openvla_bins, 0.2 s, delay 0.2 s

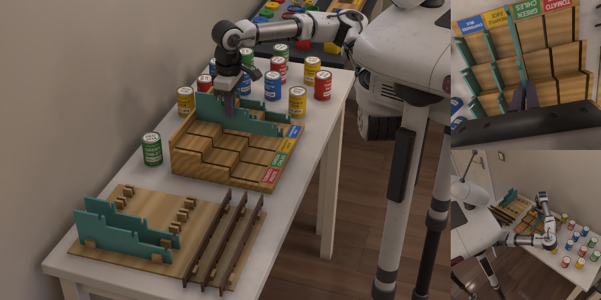R 14 -108 1772, 4 82 57, -35 55 -76, 5. Base. Camera 1056, -3 -82 -57

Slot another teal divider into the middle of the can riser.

128 140 137 128 127 129 0 128 128 128
